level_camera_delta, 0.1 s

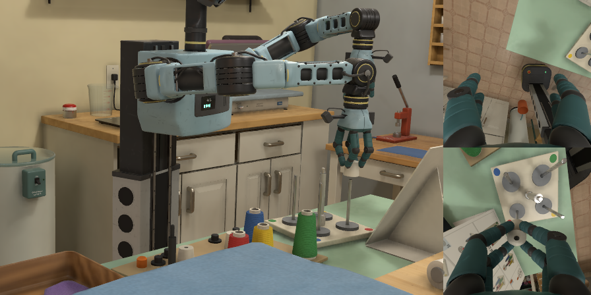R 332 336 1628, 0 100 -1, -38 1 92, 7, tips 19 -12 130, 19 11 130, -19 13 130, -19 -13 130. L 418 209 2010, 0 100 0, -49 0 -87, 112, tips 19 66 131, 19 -66 131, -19 -66 131, -19 66 131. Base. Camera 524, 1 19 98, 100 -3 0

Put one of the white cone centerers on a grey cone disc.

R499513500500500500493t500502499i500496498m500495498r500506498 L500500500500500500500 B500500500
